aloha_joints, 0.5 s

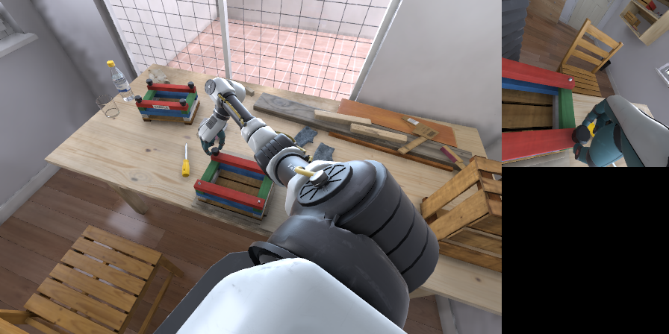R joints 34 32 61 63 -98 -86, 486 -392 160, 0 0 -100, 22 98 0, 17, tips 15 25 124, 16 69 125, 6 43 74, -10 40 66, -21 39 59. Torso joints 450. Base. Head -51 54. Camera 39 -62 793, 37 -45 -81, -77 -64 0
[0.595, 0.551, 1.070, 1.107, -1.712, -1.508, 0.17, 0.015, 0.025, 0.124, 0.016, 0.069, 0.125, 0.006, 0.043, 0.074, -0.010, 0.040, 0.066, -0.021, 0.039, 0.059, 0.450, 0.000, 0.000, 0.000, -0.882, 0.939]

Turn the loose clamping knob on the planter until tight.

[0.214, 0.635, 1.566, 0.970, -1.224, -0.569, 0.00, 0.019, 0.058, 0.112, 0.021, 0.037, 0.112, 0.006, 0.043, 0.069, -0.010, 0.040, 0.061, -0.021, 0.040, 0.056, 0.450, 0.000, 0.000, 0.000, -0.882, 0.939]
